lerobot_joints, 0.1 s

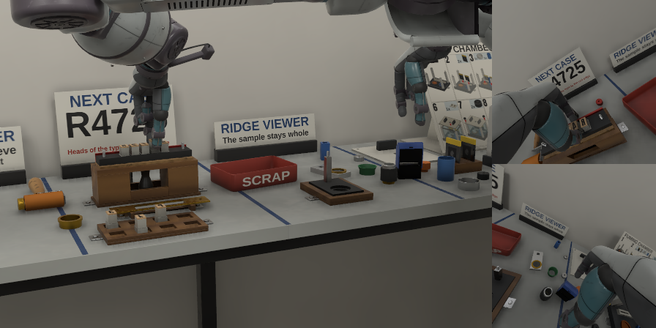R joints 92 34 -79 127 37 -98 84, 601 10 960, 0 0 -100, 100 0 0, 56, tips 22 3 153, 21 104 154, 8 55 93. L joints -20 88 30 115 50 -51 58, 618 562 926, 3 0 -100, -95 -32 -3, 9, tips 21 -38 153, 23 -78 154, 9 -56 78. Torso joints 464. Base. Camera -892 608 1240, 96 -15 -24, -16 -99 -1
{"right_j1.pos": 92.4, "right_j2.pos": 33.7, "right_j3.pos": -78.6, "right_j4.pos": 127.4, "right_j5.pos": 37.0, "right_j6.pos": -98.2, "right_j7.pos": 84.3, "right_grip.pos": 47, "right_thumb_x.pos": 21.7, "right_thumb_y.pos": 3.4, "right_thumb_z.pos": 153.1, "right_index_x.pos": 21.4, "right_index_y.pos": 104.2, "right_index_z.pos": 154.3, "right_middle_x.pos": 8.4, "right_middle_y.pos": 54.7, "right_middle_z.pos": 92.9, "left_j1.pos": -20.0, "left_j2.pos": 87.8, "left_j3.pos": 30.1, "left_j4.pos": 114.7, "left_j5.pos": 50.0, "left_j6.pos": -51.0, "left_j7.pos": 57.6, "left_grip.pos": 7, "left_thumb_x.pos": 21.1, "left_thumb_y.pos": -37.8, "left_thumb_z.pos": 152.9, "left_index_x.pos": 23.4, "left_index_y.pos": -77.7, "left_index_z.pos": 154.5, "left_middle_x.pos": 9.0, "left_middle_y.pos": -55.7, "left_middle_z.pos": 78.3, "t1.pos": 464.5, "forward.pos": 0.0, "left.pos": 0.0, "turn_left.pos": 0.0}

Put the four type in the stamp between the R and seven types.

{"right_j1.pos": 92.4, "right_j2.pos": 33.7, "right_j3.pos": -78.6, "right_j4.pos": 127.5, "right_j5.pos": 37.0, "right_j6.pos": -98.3, "right_j7.pos": 84.4, "right_grip.pos": 34, "right_thumb_x.pos": 21.7, "right_thumb_y.pos": 15.4, "right_thumb_z.pos": 153.1, "right_index_x.pos": 21.4, "right_index_y.pos": 93.2, "right_index_z.pos": 154.3, "right_middle_x.pos": 8.7, "right_middle_y.pos": 53.9, "right_middle_z.pos": 93.3, "left_j1.pos": -17.5, "left_j2.pos": 82.1, "left_j3.pos": 33.7, "left_j4.pos": 117.8, "left_j5.pos": 51.9, "left_j6.pos": -56.9, "left_j7.pos": 51.4, "left_grip.pos": 11, "left_thumb_x.pos": 21.2, "left_thumb_y.pos": -33.8, "left_thumb_z.pos": 152.9, "left_index_x.pos": 22.4, "left_index_y.pos": -82.8, "left_index_z.pos": 154.5, "left_middle_x.pos": 9.0, "left_middle_y.pos": -55.7, "left_middle_z.pos": 80.3, "t1.pos": 464.5, "forward.pos": 0.0, "left.pos": 0.0, "turn_left.pos": 0.0}
